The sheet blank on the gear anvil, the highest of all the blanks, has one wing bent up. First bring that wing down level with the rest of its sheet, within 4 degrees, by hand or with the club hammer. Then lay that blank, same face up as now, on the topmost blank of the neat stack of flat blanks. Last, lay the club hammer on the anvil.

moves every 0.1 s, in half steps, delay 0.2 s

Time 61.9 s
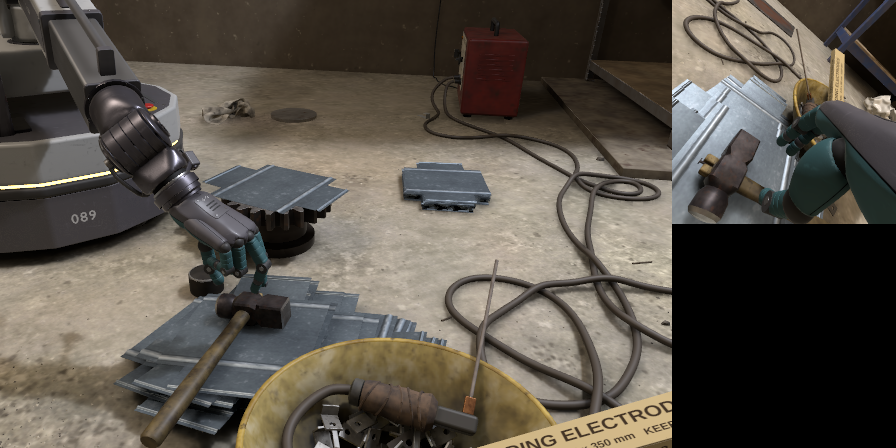C526 R470608418508600500594493467073t515504624i523593622m506590625r489544605l480539588e426552444

Rl496543497
Rt500498499r500513498l500517495
Rr500509498l500505498
R500482518501496506500t500503500i500497501m500497500r500501498l500499500
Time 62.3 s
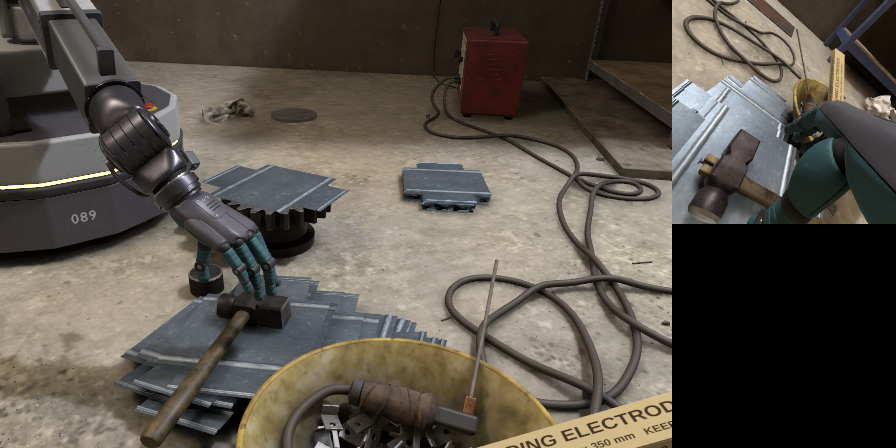C526 R470608418508600500594493467093t515491623i522603619m504604623r488598621l472597601e426552444

R502456553503486514500t500507500i500494502m500493500r500495499l500497502
R504436577505478519500t500510500i500491503m500491500r500490499l500494503
R504432585506474523500t500511500i500490503m500490500r500490500
R504438587504474526500t500510500i500490502m500489500r500490500l500494502
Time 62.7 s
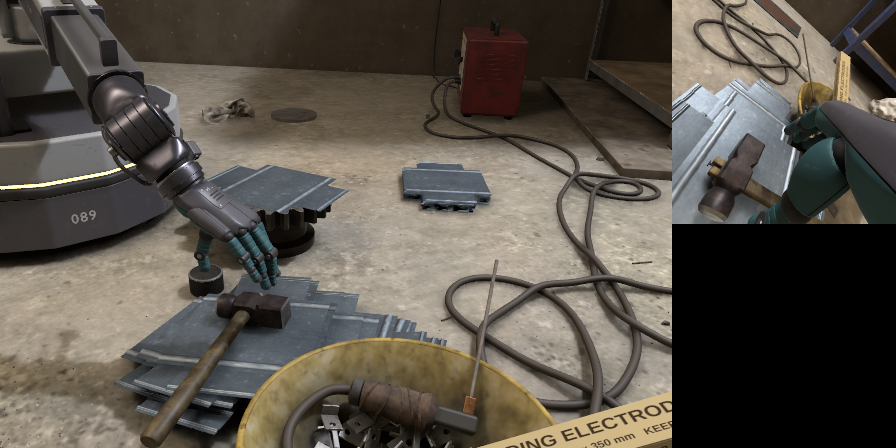C526 R470602425501600501596499474089t515495622i521599621m504600623r488599620l472597601e429543449

R505444589504474526500t500511500i500490501m500489500r500490500l500493503
R506450593502474526500t500509500i500489501m500489500r500489500l500492503
R506456595502472526500t500507500i500489500m500489500r500489500
R506462595500472527500t500506500i500490500m500489500r500489500l501493502
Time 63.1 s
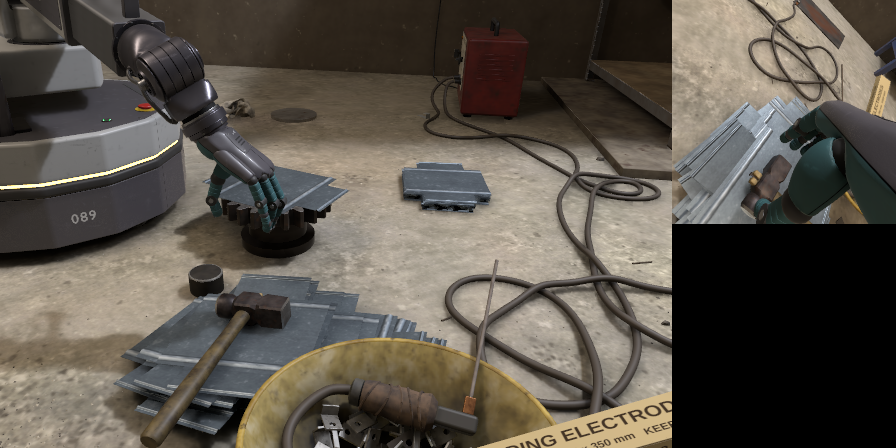C526 R470588446480598502598520495059t515510622i521583623m504584623r488584620l472587605e437529462

R506468595498472527500t500506500m500494500r500495500l501492502
R505472598498472527500t500506500i500494500m500495500r500495500l500490502
R505476600498474527500t500507500m500496500l500495501
R505482598496474526500t500500499i500495499m500498499l500496500
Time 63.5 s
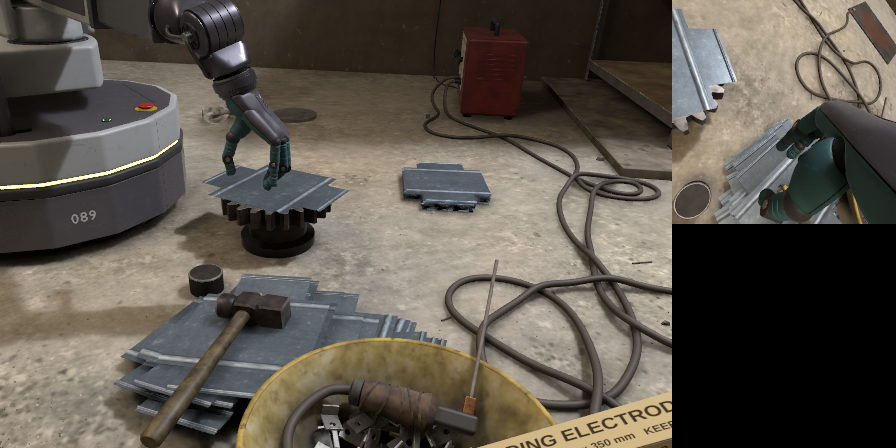C526 R471581464464593495592536512043t515517622i521574623m504575623r488575620l473579607e446521478

R505486598494472526500t501516495i499490498m500493498
R505492598492472527500t500502500i500501500m500499500l500499500
R505496598491472525500t500502500i500501500
R505500598489474523500t501511497i500496499m500497499
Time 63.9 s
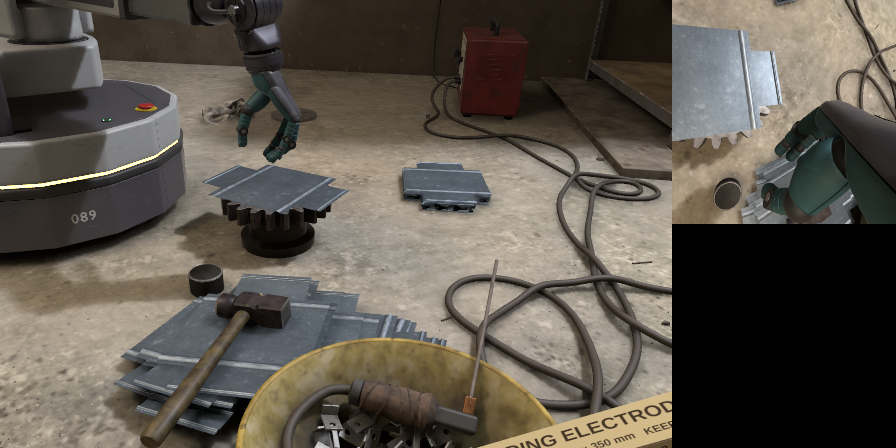C526 R471577487447583481577556529024t516528620i521566622m504568622r488572620l472573607e456518498

R503504598489474523500t500499501i500502500m500501500
R503508600487474524500i500504501
R503512600487472522500
R503518598486472520500
